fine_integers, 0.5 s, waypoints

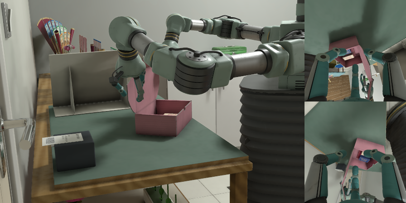R 567 -115 180, 13 46 -88, -96 28 1, 49, tips 0 -33 146, 28 16 146, -28 17 147. L 556 245 182, 11 -47 -88, 97 26 -2, 50, tips 0 33 147, 29 -17 147, -28 -16 146. Base. Camera 90 1405 439, 32 -92 -23, -95 -32 -4
56654,-11498,17965,-16223,21766,4313,4920,0,-3283,14636,2811,1597,14626,-2813,1657,14655,55623,24478,18246,16532,21600,-4406,4970,0,3295,14675,2864,-1667,14677,-2819,-1609,14641,0,0,0

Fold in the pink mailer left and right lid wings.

56640,-11573,17966,-16217,21757,4331,4951,0,-3278,14690,2847,1606,14635,-2840,1685,14664,56961,24495,17813,16429,21589,-4405,5020,0,3295,14713,2889,-1693,14685,-2904,-1666,14611,2,-10,0
